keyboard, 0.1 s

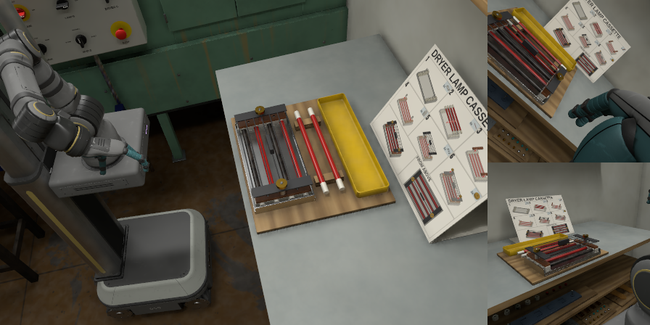R -372 723 592, 0 100 0, 100 0 8, 81, tips 13 -10 103, 18 89 104, 3 90 105. Base. Camera 1009, -11 78 62, 99 13 0

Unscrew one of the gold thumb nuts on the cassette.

B 18 -16 0.0
